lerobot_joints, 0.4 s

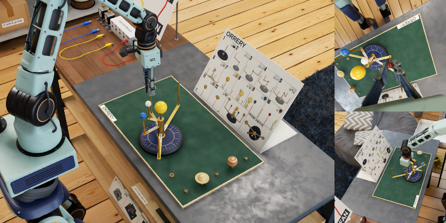R joints -27 25 -18 111 4 46 16, 468 68 176, 0 -8 -100, 16 98 -8, 17. Torso joints 411. Base. Camera -186 -1033 1242, 41 61 -68, 84 -55 1
{"j1.pos": -26.6, "j2.pos": 25.3, "j3.pos": -18.1, "j4.pos": 111.1, "j5.pos": 4.4, "j6.pos": 45.8, "j7.pos": 16.2, "grip.pos": 12, "t1.pos": 411.0, "forward.pos": 0.0, "left.pos": 0.0, "turn_left.pos": 0.0}

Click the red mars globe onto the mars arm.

{"j1.pos": -24.7, "j2.pos": 24.3, "j3.pos": -17.4, "j4.pos": 111.9, "j5.pos": 5.8, "j6.pos": 45.8, "j7.pos": 13.7, "grip.pos": 0, "t1.pos": 410.2, "forward.pos": 0.0, "left.pos": -0.1, "turn_left.pos": 0.0}
